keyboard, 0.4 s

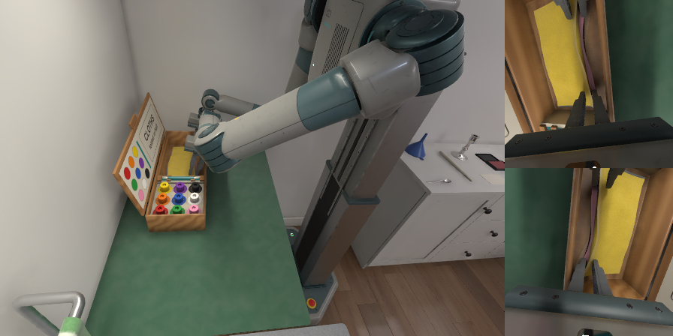R -185 726 961, -26 96 -4, -96 -26 -12, 16. L -164 726 787, -26 97 -4, 96 26 12, 16. Camera 1546, 8 65 76, 99 -12 0

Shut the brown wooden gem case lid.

R> d9 r39 w1 L> d10 r39
